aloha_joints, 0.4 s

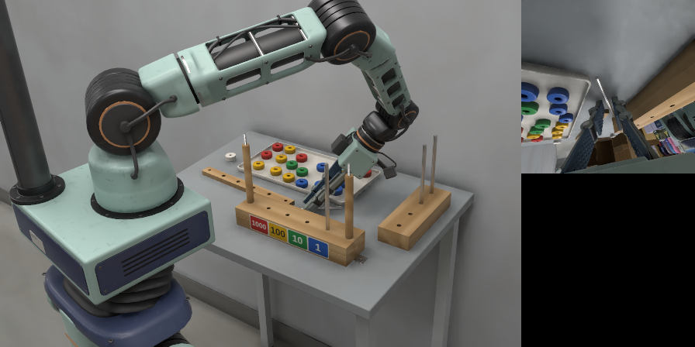R joints 26 73 31 77 -8 67 42, 472 52 24, -46 44 -77, -70 -72 0, 20. Torso joints 414. Base. Camera -379 -819 781, 55 68 -49, 75 -66 -7
[0.460, 1.283, 0.538, 1.342, -0.138, 1.169, 0.736, 0.15, 0.414, 0.000, 0.000, 0.000]

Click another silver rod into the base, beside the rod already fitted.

[0.460, 1.283, 0.538, 1.342, -0.136, 1.169, 0.734, 0.17, 0.414, 0.000, 0.000, 0.000]
